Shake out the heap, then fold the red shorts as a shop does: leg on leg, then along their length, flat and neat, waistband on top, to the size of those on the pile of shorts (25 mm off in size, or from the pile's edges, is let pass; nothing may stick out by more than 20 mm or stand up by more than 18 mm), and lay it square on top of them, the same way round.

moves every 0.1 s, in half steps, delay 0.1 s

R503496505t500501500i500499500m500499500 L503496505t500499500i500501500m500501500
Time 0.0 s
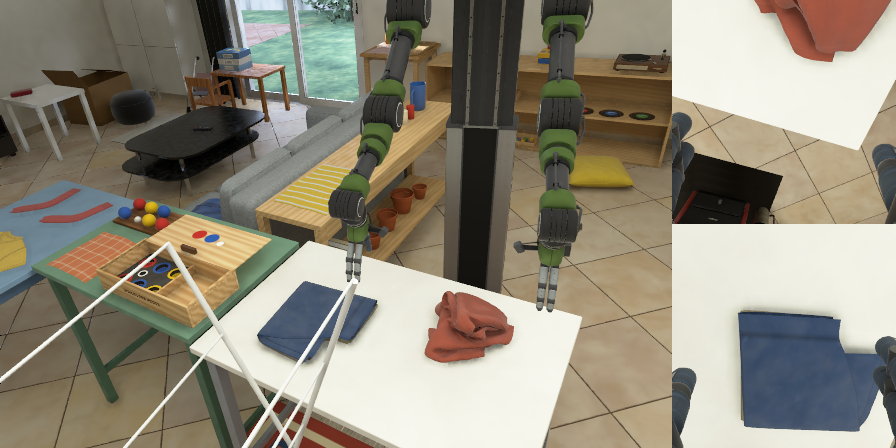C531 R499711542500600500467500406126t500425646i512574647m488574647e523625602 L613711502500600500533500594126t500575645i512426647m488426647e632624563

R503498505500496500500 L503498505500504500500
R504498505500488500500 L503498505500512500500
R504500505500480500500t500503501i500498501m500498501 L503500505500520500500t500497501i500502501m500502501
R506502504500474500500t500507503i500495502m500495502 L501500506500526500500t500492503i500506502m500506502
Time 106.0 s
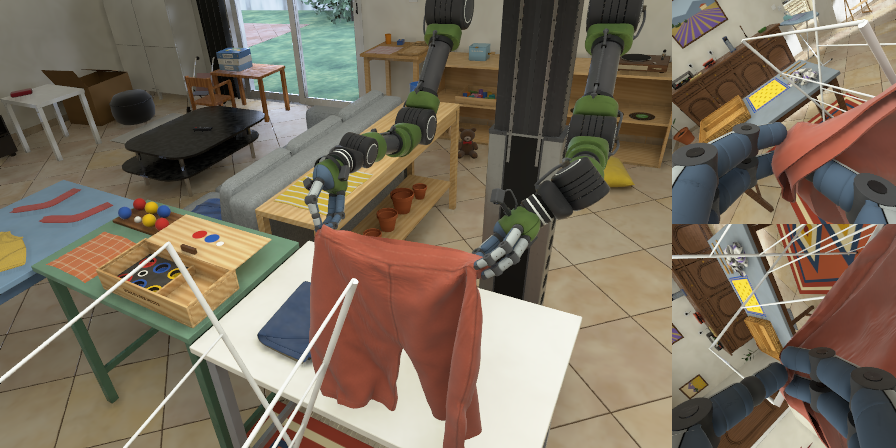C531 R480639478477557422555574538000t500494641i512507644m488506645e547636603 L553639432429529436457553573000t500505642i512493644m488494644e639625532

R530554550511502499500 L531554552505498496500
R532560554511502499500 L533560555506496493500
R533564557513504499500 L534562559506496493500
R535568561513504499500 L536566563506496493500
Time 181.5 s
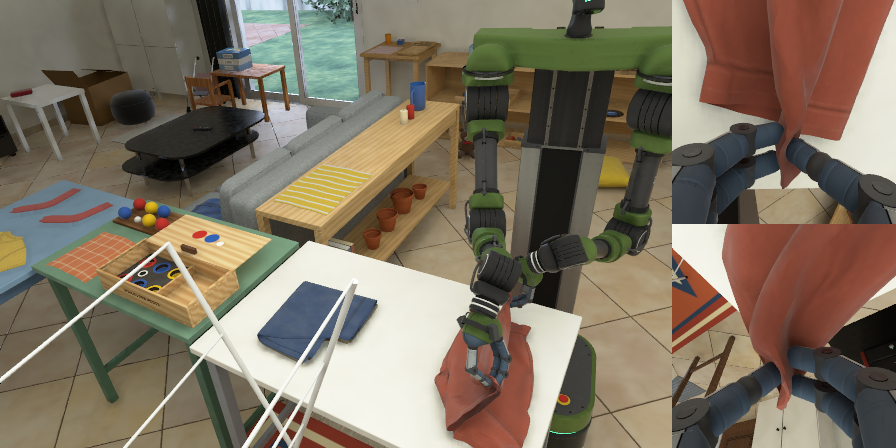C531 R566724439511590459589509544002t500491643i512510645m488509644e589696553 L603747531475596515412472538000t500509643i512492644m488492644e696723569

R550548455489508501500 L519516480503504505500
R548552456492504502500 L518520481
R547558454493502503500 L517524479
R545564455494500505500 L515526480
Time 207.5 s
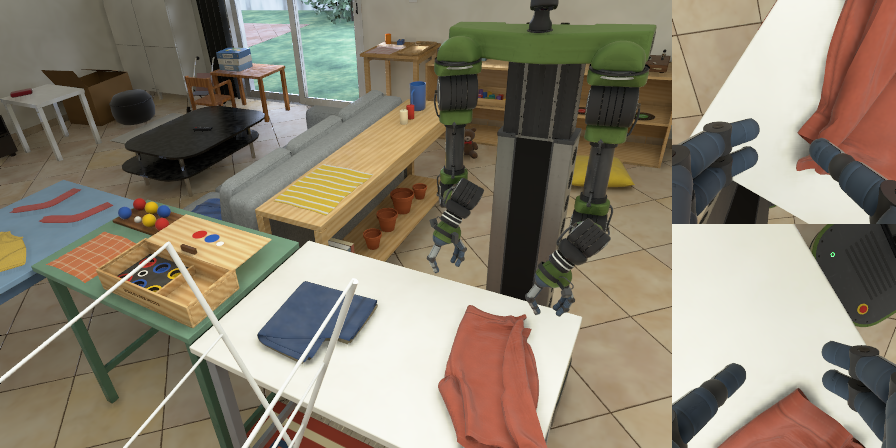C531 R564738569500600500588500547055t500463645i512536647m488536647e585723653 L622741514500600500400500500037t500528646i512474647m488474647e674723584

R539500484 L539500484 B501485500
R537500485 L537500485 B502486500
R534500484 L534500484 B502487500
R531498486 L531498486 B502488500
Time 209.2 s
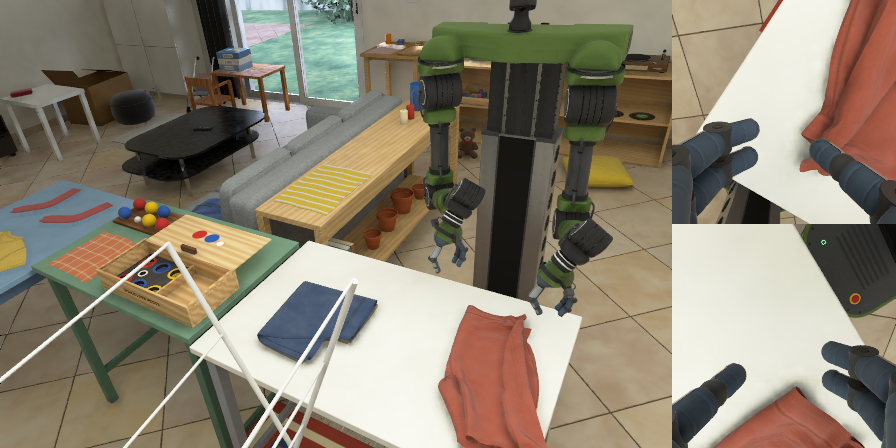C531 R565738568500600500588500547052t500465645i512534647m488534647e573723653 L623741514500600500400500500038t500528646i512473647m488473647e663723589

R503506472493486494500t500511500i500489500m500489500 L489516525500514500500
R504506465493484494500t500508498i500493498m500494498 L487520528500516500500
R504508461492482493500t500503500i500496500m500497500 L486522531500518500500
R505508458492480493500t500506498i500495498m500495498 L486524535500518500500
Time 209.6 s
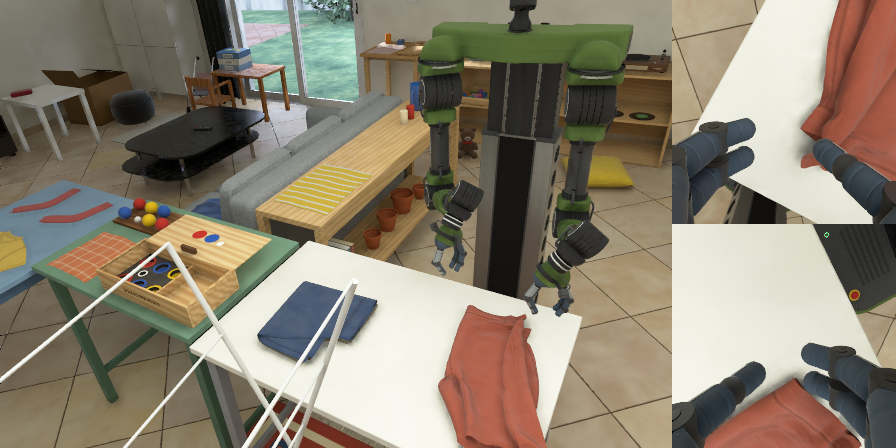C531 R565739564503600497585499553024t500479645i512520647m488520646e573723652 L622743517500600500400500507042t500530646i512471647m488471647e664723591

R506508455491478491500t500515494i500488496m500488496 L484526536500520500500
R506510455491478491500t500502500i500498500m500498500 L485526538500520500500
R505508454491478491500t500506498i500494499m500495499 L483528539500522500500
R503508454491478491500t500492504i500506503m500505503 L485526538500520500500
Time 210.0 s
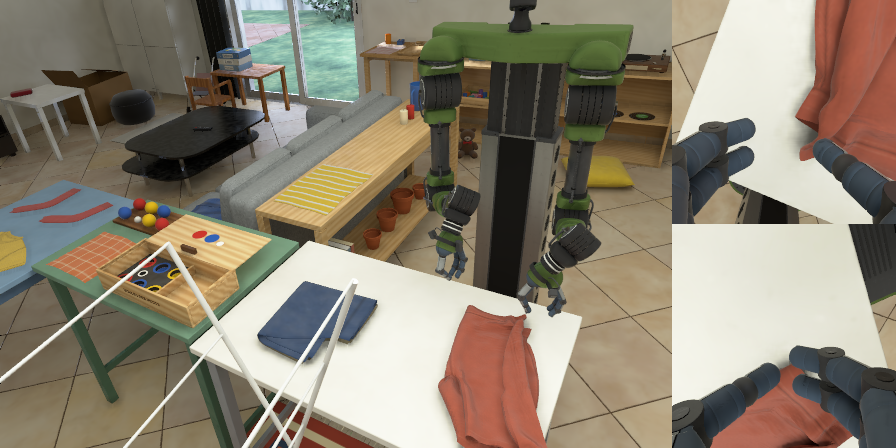C531 R566741557508600494579497562006t500489642i512512644m488513644e573723649 L620747522500600500401500517042t500530646i512471647m488471647e665723595

R504508456491478491500i500505502 L484526536500520500500
R503508459492480493500m500505502 L487524533500518500500
R505508463492482493500 L488522530500516500500
R503506468493486494500 L488518526500514500500
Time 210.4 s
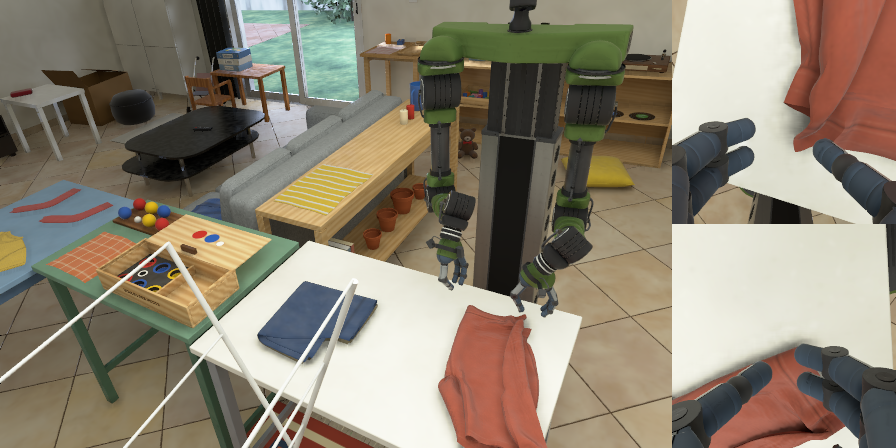C531 R567742549514599491570497572018t500482645i512517647m488517647e572722645 L617752528500600500404500528042t500530646i512471647m488471647e666723599

R503504474493488494500 L490514522500512500500
R501502484 L494510516
hold
hold
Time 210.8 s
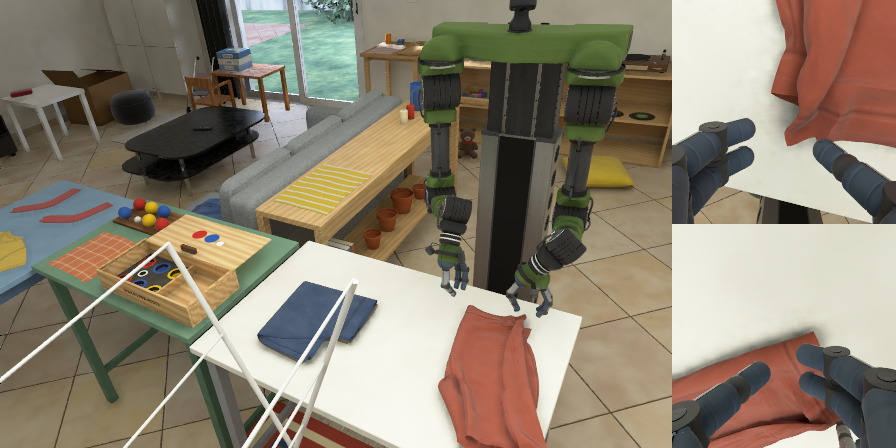C531 R567743545517598489565497576019t500481646i512517647m488518647e572722644 L616754531500600500406500534042t500530646i512471647m488471647e667723600

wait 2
L501500502
L498506501
L498510501
L497514504
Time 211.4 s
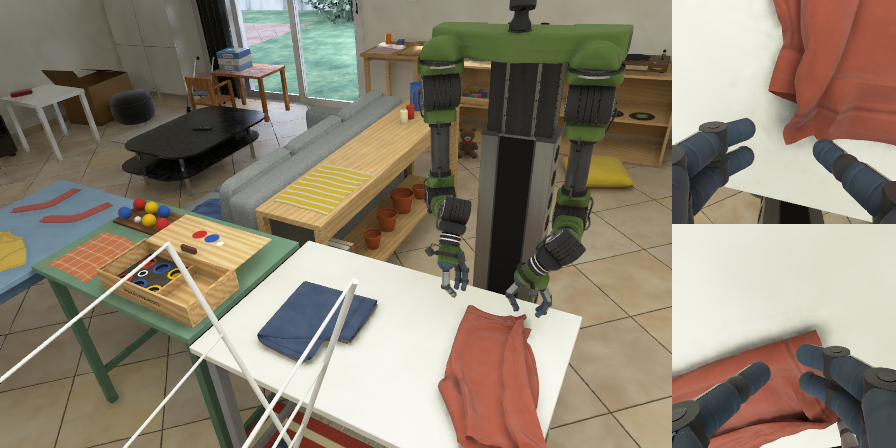C531 R567743545518598489565497576019t500481646i512517647m488518647e572722644 L615755531500600500406500534042t500530646i512471647m488471647e667723600

L499514503
L499514503
L498514501500502500500
L496514502
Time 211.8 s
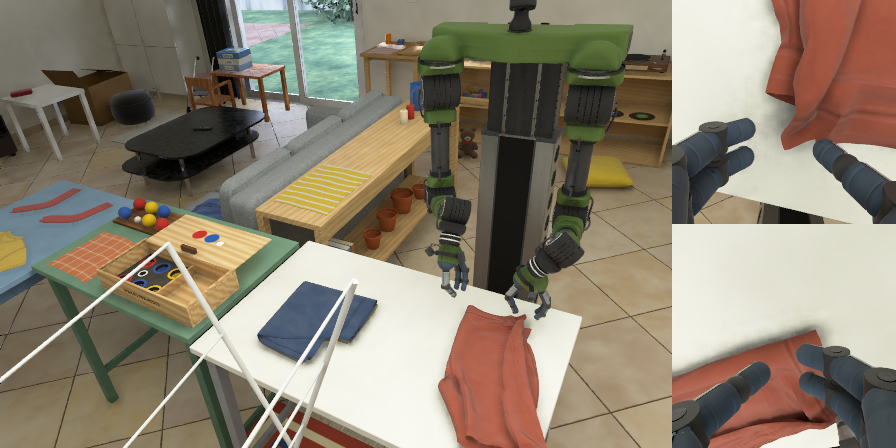C531 R567743545517598489565497576019t500481646i512517647m488518647e572722644 L615757531500600500406500534042t500530646i512471647m488471647e667723601

L497514504
L497514504
L499516503
L498516501
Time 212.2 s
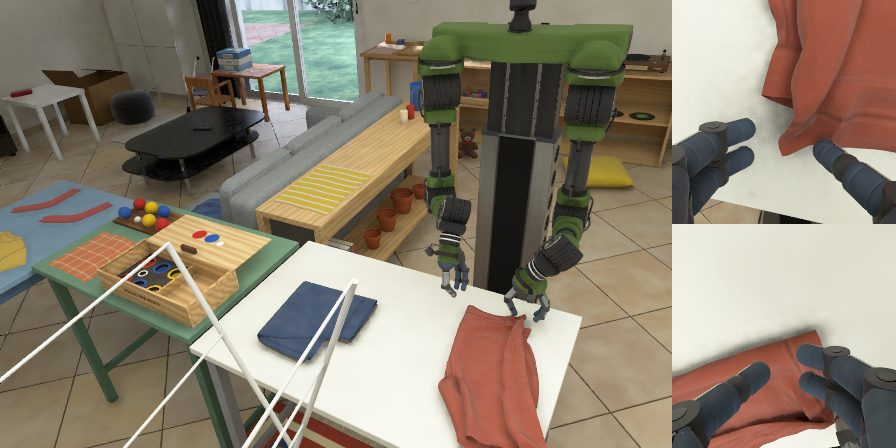C531 R567743545517598489565497576019t500481646i512517647m488518647e572722644 L615760532500600500406500535042t500530646i512471647m488471647e668723601

L498516501
L499514503
L499514503
hold
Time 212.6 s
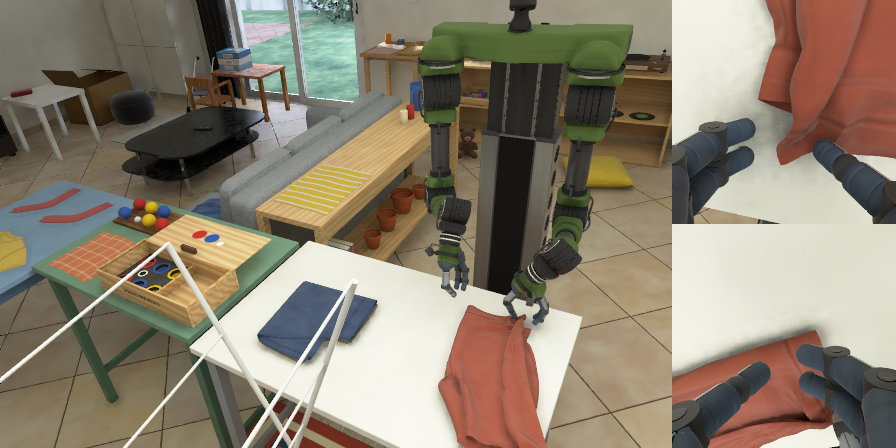C531 R567743545517598489565497576019t500481646i512517647m488518647e572722644 L614763531500600500406500535042t500530646i512471647m488471647e668723602

hold
hold
L499500503
hold
hold
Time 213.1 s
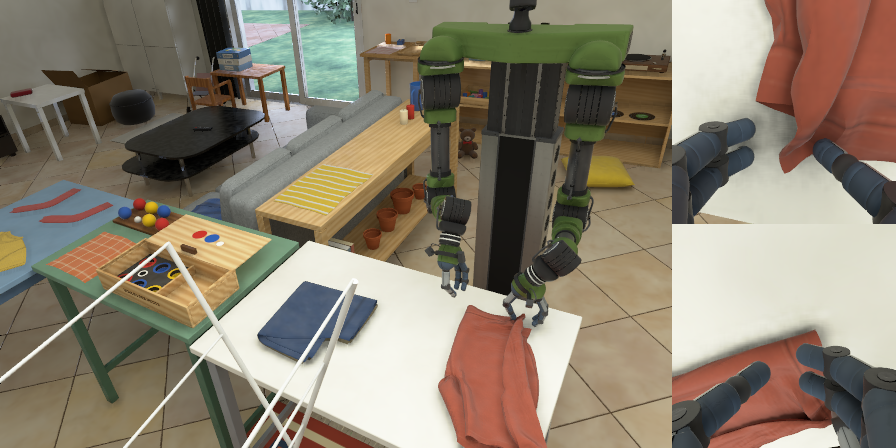C531 R567743545517598489565497576019t500481646i512517647m488518647e572722644 L614764532500600500406500535042t500530646i512471647m488471647e668723602

hold
Lt500496500i500504500m500505500
Lt500495500i500505500m500506500
Lt500495500i500505500m500506500
Lt500495500i500505500m500506500
Lt500495500i500505500m500506500
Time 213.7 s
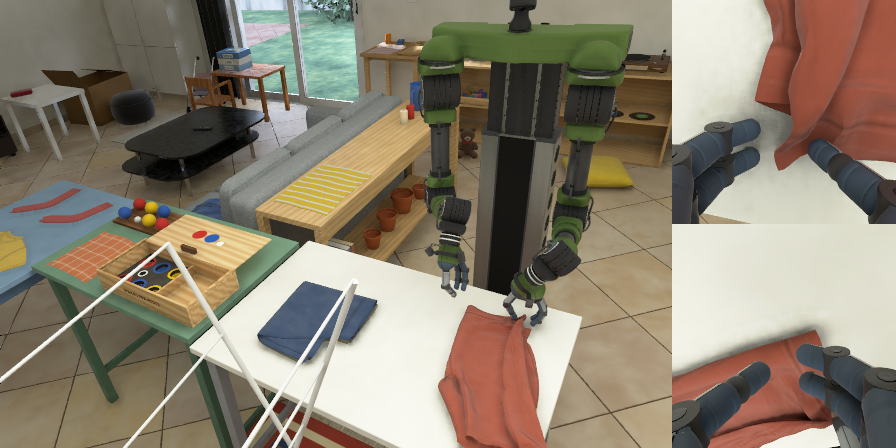C531 R567743545517598489565497576019t500481646i512517647m488518647e572722644 L614764532500600500406500535033t500526646i512475647m488476647e668723602

Lt500495500i500505500m500506500
Lt500495500i500505500m500506500
Lt500495500i500505500m500506500
Lt500495500i500505500m500506500
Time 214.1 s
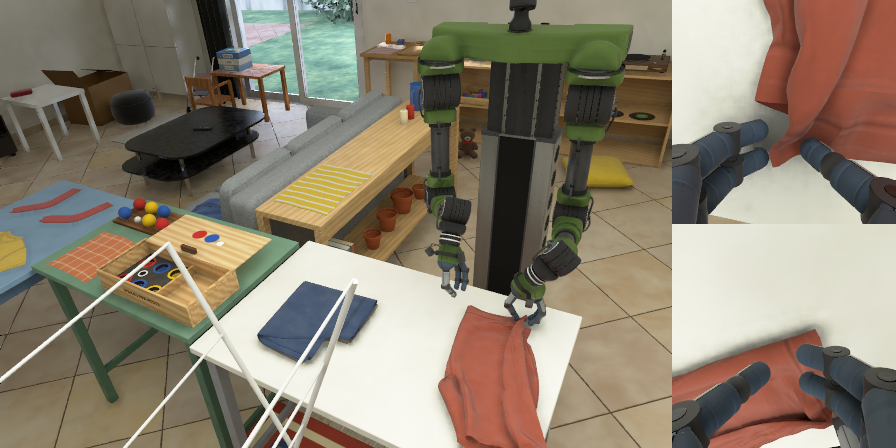C531 R567743545517598489565497576019t500481646i512517647m488518647e572722644 L614764532500600500406500535021t500520646i512481647m488483647e668723602

Lt500495500i500505500m500506500
Lt500495500i500505500m500506500
Lt500494500i500505500m500507499
Lt500494500i500505500m500507499
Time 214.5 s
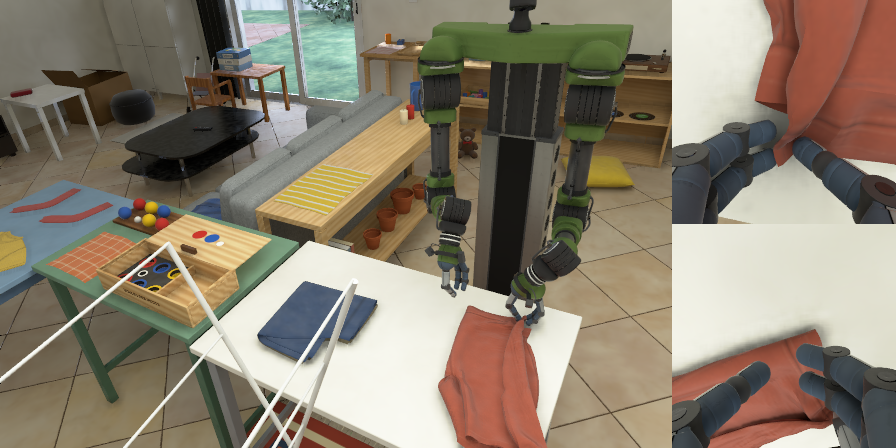C531 R567743545517598489565497576019t500481646i512517647m488518647e572722644 L614764532500600500406500535009t500514646i512487647m488489647e668723602

Lt500494500i500505500m500506500
Lt500494500i500505500m500505500
Lt500493499i500505500m500506499
Lt500492499i500506500
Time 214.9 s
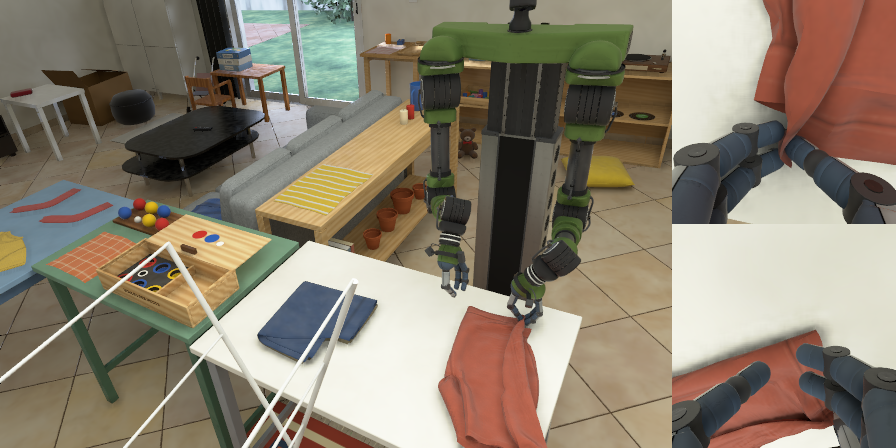C531 R567743545517598489565497576019t500481646i512517647m488518647e572722644 L614764532500600500406500535000t500509647i512493647m488494648e668723602

Lt500497498i500506499m500504498
Lt500491496i500506498m500508497
Lt500479489i500515493m500517492
Lt500469481i500522487m500525486
Lt500467478i500525485m500527484
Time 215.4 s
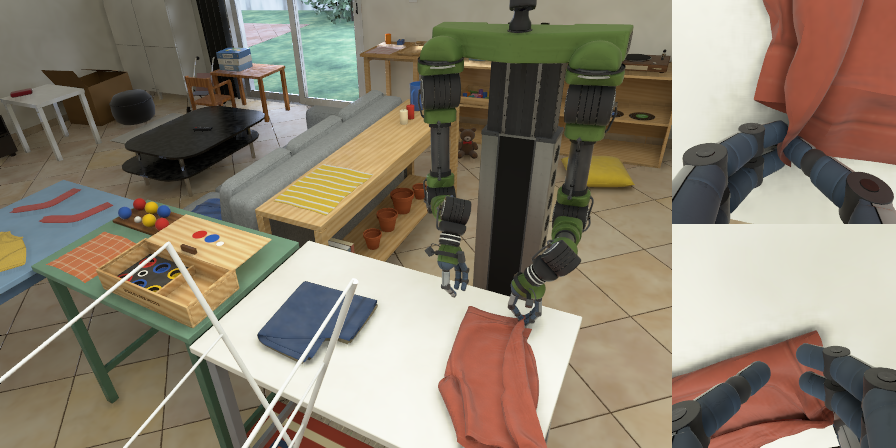C531 R567743545518598489565497576019t500481646i512517647m488518647e572722644 L614764532500600500406500535000t500506646i512495647m488496647e668723602

Lt500468479i500524486
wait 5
R506502493499498498500 L500490500
R510504484498496496500 L499482498
R516508473496496495500 L499474494
R521510464495494494500 L498474490501500502500
R524514458493494494500 L498478486502502504500
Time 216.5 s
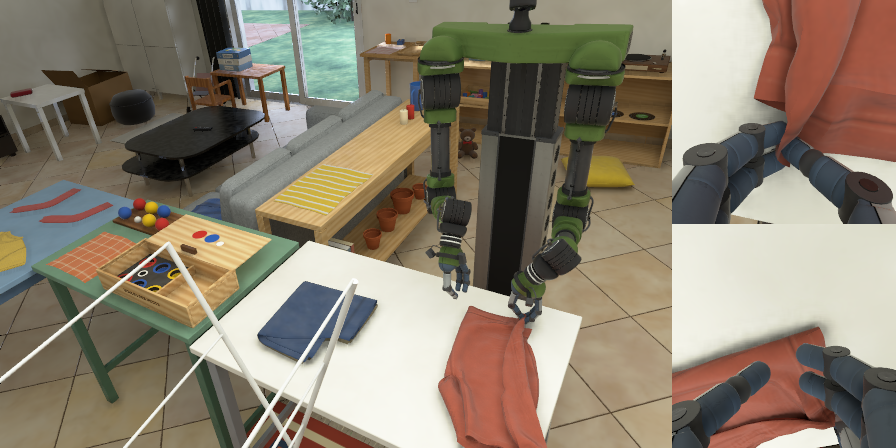C531 R569744542519597488564497577019t500481646i512517647m488518647e572722642 L614761531500600500406500535000t500506646i512495647m488496647e667723600

R526514452492494493500 L496484482503508505500
R529516449492494493500 L496488478503510507500
R530516446491494491500 L495492476503512507500
R530516446491494491500 L494494474503514507500
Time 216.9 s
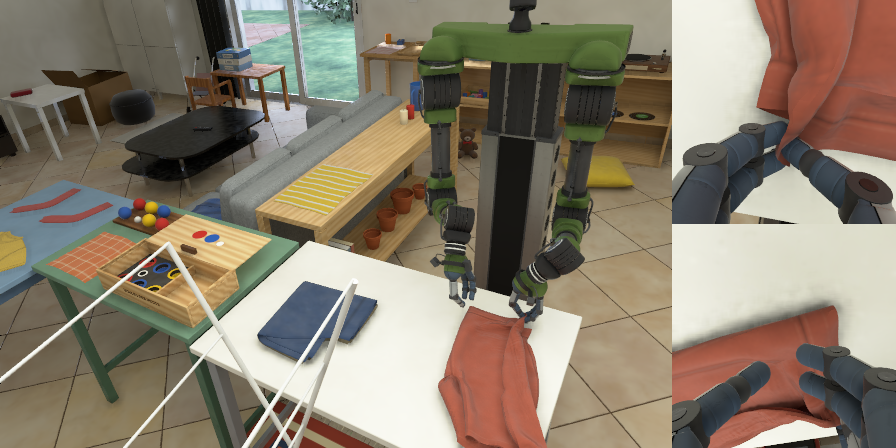C531 R572746536523596486561497579019t500481646i512517647m488518647e572721639 L613759529498600501407497538000t500506646i512495647m488496647e666723598

R528516447491494491500 L495498476503514507500
R527514450491494491500 L497502479503512507500
R525514455492494493500 L497510484503512507500
R522510461492494493500 L499514487503510507500
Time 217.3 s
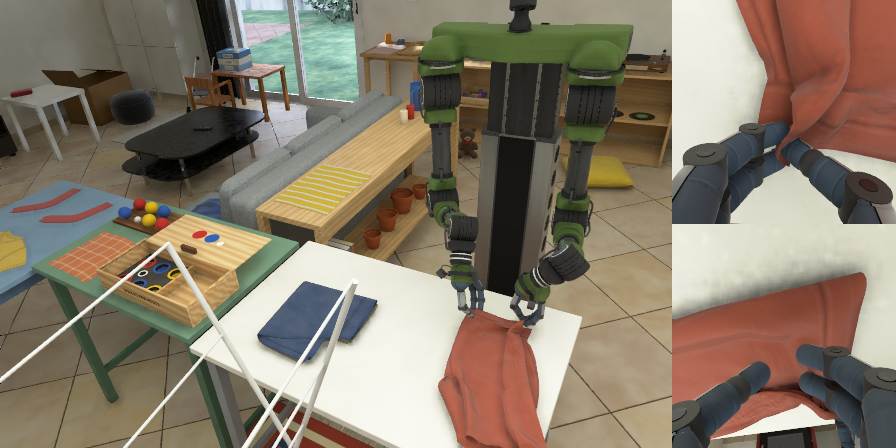C531 R577749526528594482558498581019t500481646i512517647m488518647e572720633 L612759524494600504411492545000t500506646i512495647m488496647e664723592

R519510469 L498516490503508505500
R512506479 L499512494
hold
hold
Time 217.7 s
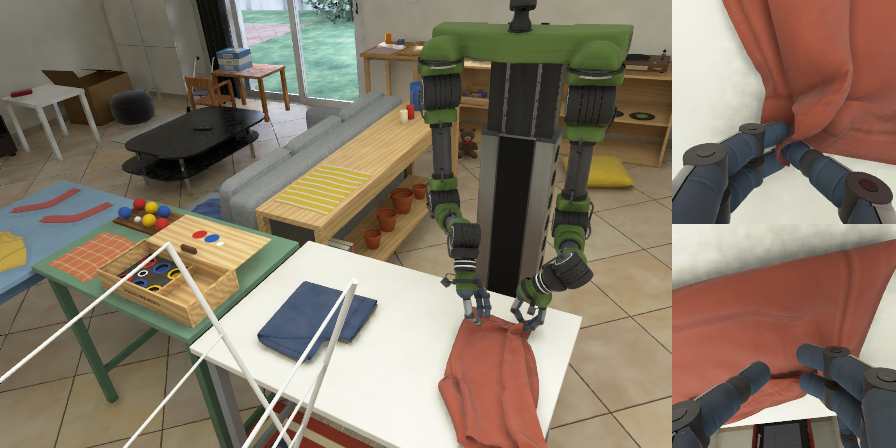C531 R580751521531593481556498583019t500481646i512517647m488518647e573719630 L612761523491599506413489548000t500506646i512496647m488496647e663723590

hold
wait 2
L501504502
L501510502
L501516502500502500500
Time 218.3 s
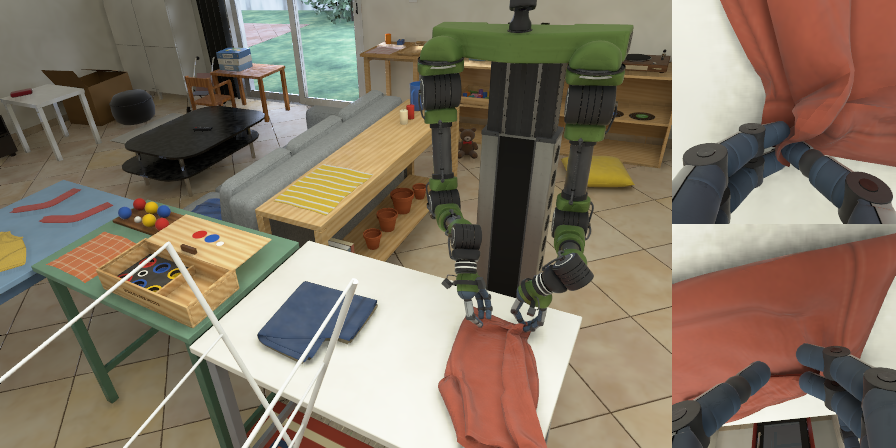C531 R580751520531593480556499583019t500481646i512517647m488518647e573719630 L612762522491599506413489548000t500506646i512496647m488496647e663723590

L501518502
L501516502
hold
hold
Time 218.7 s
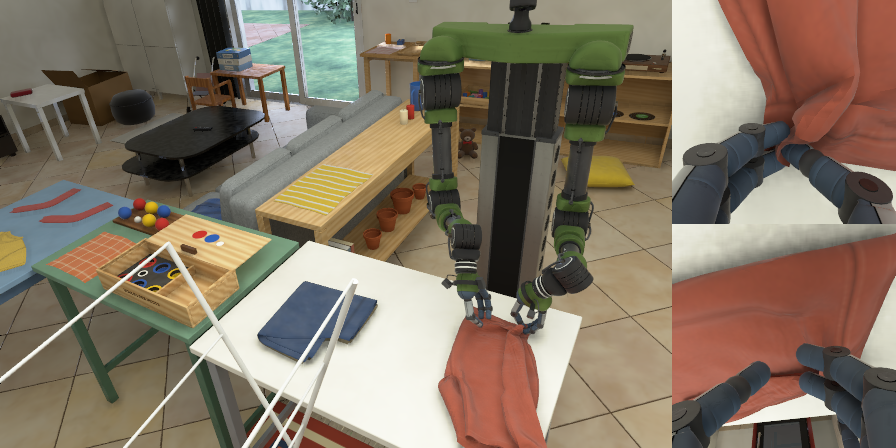C531 R580751520531593480556499583019t500481646i512517647m488518647e573719630 L612764522491599506414489549000t500506646i512495647m488496647e663723590

L501504502
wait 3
L499506503
hold
L499504503
hold
hold
R506500493500498500500
R513504481
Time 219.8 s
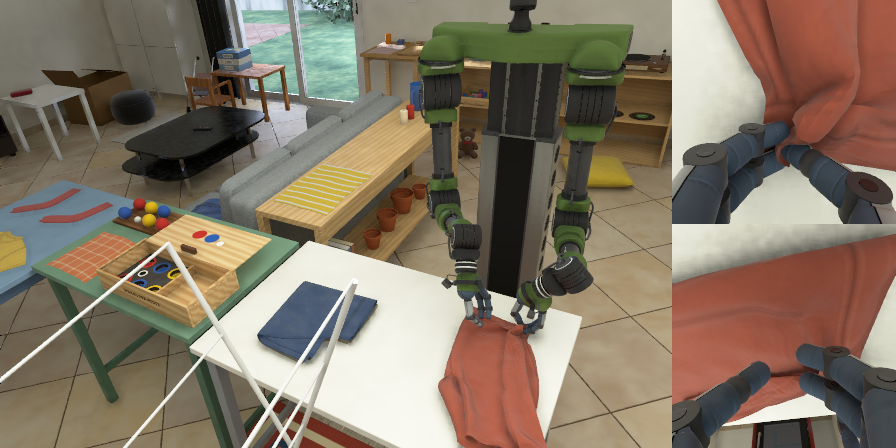C531 R580751520531593480556499583019t500481646i512517647m488518647e573719630 L612764522491599506414489549000t500506646i512495647m488496647e663723590

R521510470499496503500
R526516461
R528524460500496504500
R528530460
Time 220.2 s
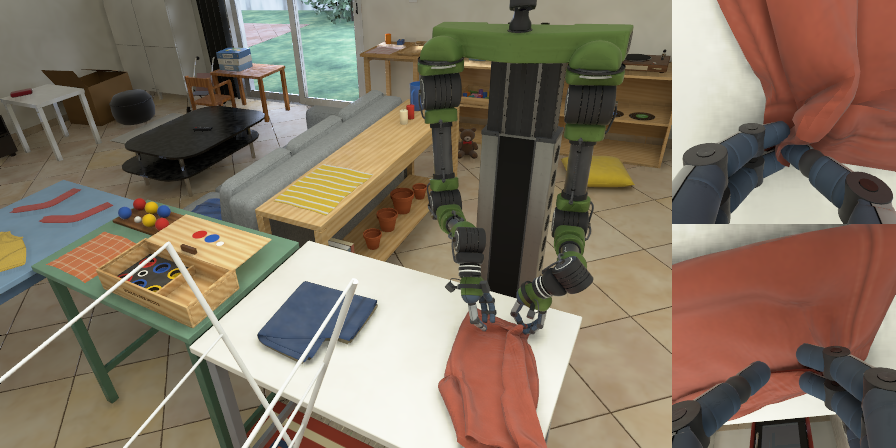C531 R583753516531593481555499584019t500481646i512517647m488518647e574718625 L612764522491599506414489549000t500506646i512495647m488496647e663723590

R526534466
R524536471499498503500
R518534478
R516532486
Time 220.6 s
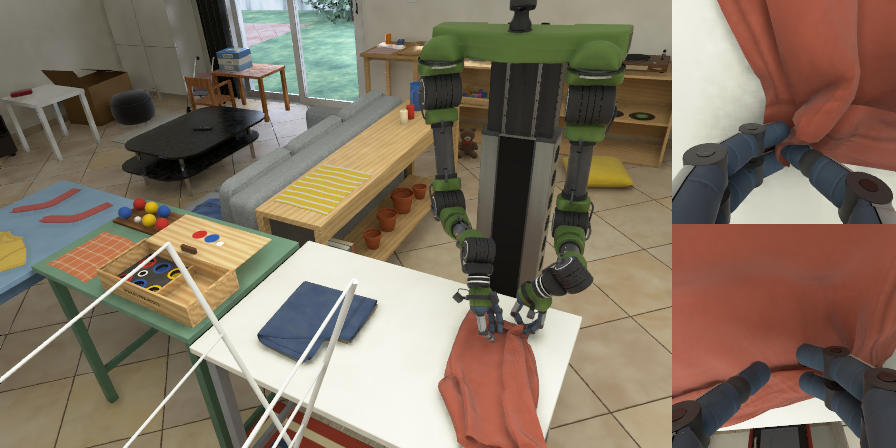C531 R587758510529594481554500584019t500481646i512517647m488518647e575716621 L612764522491599506414489549000t500506646i512495647m488496647e663723590

R510522493
hold
R500504500
hold
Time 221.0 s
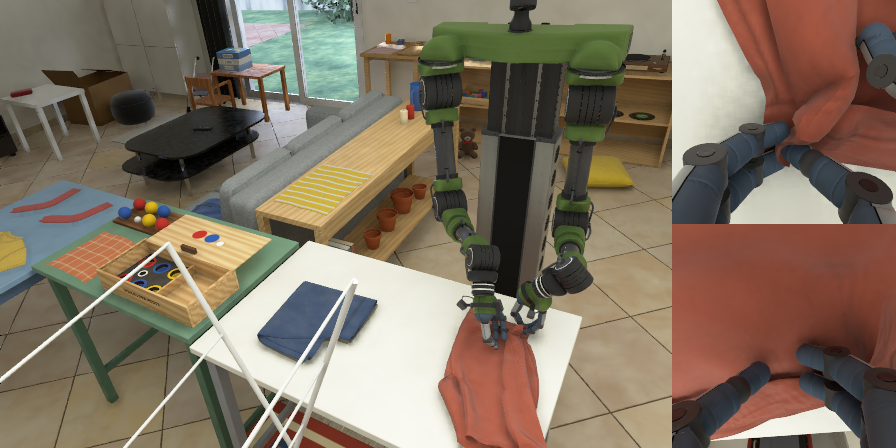C531 R589762509529594481553500585019t500481646i512517647m488518647e575716620 L612764522491599506414489549000t500506646i512495647m488496647e663723590

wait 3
R501500502
R501504502
R500506500
R498510501
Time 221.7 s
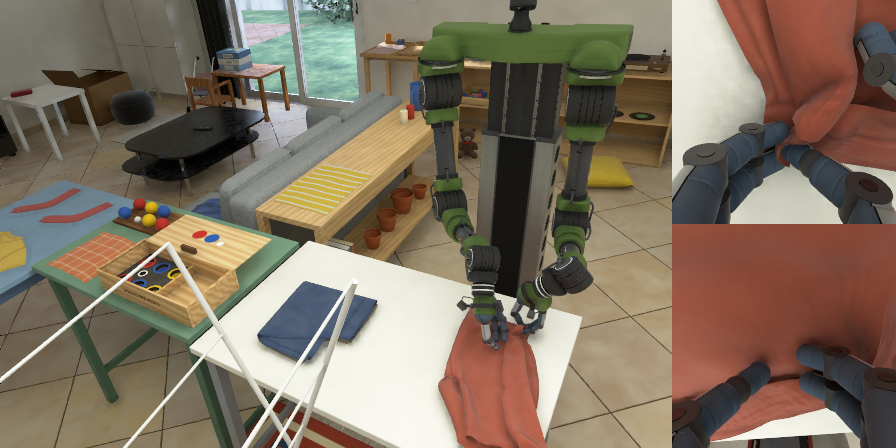C531 R589762509529594481553500585019t500481646i512517647m488518647e575716620 L612764522491599506414489549000t500506646i512495647m488496647e663723590

R498510501502500499500
R499510503
R499498503500500500500
hold
